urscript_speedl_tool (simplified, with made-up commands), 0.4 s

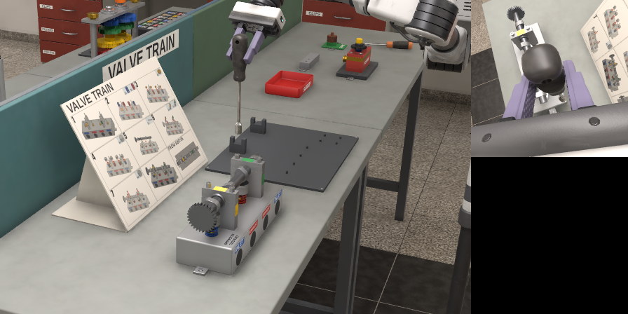R 24 462 1642, -37 68 -63, -86 -1 51, 32. Base. Camera 1671, 1 39 92, 100 -3 0

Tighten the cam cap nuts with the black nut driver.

speedl(in_tool([0.101, -0.044, 0.084, 0.03, 0.07, -0.04]), a=5)
rq_move(255)
set_base([0.000, 0.000, 0.000])
